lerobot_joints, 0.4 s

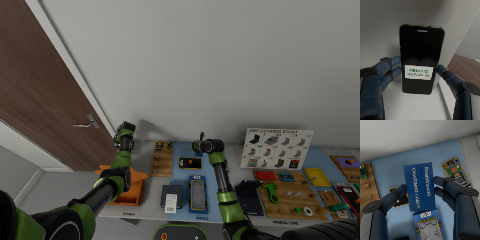R joints -10 2 106 28 -74 101, 571 -110 171, 42 -13 -90, -19 -98 5, 48, tips 0 -32 145, 12 32 147, -12 33 147. L joints 12 30 54 -41 -83 -86, 621 411 74, 4 2 -100, -18 98 1, 62, tips 0 38 145, 12 -41 147, -12 -41 147. Torso joints 739. Base. Camera 115 4 942, 67 2 -74, 3 -100 0
{"right_j1.pos": -10.2, "right_j2.pos": 1.9, "right_j3.pos": 106.3, "right_j4.pos": 27.8, "right_j5.pos": -73.9, "right_j6.pos": 101.4, "right_grip.pos": 38, "right_thumb_x.pos": 0.0, "right_thumb_y.pos": -32.1, "right_thumb_z.pos": 145.4, "right_index_x.pos": 11.5, "right_index_y.pos": 32.3, "right_index_z.pos": 146.8, "right_middle_x.pos": -11.5, "right_middle_y.pos": 32.7, "right_middle_z.pos": 146.9, "left_j1.pos": 12.0, "left_j2.pos": 29.6, "left_j3.pos": 54.4, "left_j4.pos": -41.0, "left_j5.pos": -82.5, "left_j6.pos": -86.0, "left_grip.pos": 50, "left_thumb_x.pos": 0.0, "left_thumb_y.pos": 38.3, "left_thumb_z.pos": 144.8, "left_index_x.pos": 11.5, "left_index_y.pos": -41.4, "left_index_z.pos": 146.6, "left_middle_x.pos": -11.5, "left_middle_y.pos": -41.1, "left_middle_z.pos": 146.6, "t1.pos": 739.4, "forward.pos": 0.0, "left.pos": 0.0, "turn_left.pos": 0.0}

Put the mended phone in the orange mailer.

{"right_j1.pos": -10.2, "right_j2.pos": 1.9, "right_j3.pos": 106.3, "right_j4.pos": 27.8, "right_j5.pos": -73.9, "right_j6.pos": 101.4, "right_grip.pos": 26, "right_thumb_x.pos": 0.0, "right_thumb_y.pos": -25.3, "right_thumb_z.pos": 144.2, "right_index_x.pos": 11.5, "right_index_y.pos": 26.3, "right_index_z.pos": 145.8, "right_middle_x.pos": -11.5, "right_middle_y.pos": 26.7, "right_middle_z.pos": 145.9, "left_j1.pos": 0.9, "left_j2.pos": 16.5, "left_j3.pos": 81.5, "left_j4.pos": -41.5, "left_j5.pos": -86.1, "left_j6.pos": -102.8, "left_grip.pos": 38, "left_thumb_x.pos": 0.0, "left_thumb_y.pos": 21.3, "left_thumb_z.pos": 141.8, "left_index_x.pos": 11.5, "left_index_y.pos": -26.5, "left_index_z.pos": 145.2, "left_middle_x.pos": -11.5, "left_middle_y.pos": -26.3, "left_middle_z.pos": 144.6, "t1.pos": 739.5, "forward.pos": 0.1, "left.pos": 0.0, "turn_left.pos": 0.0}
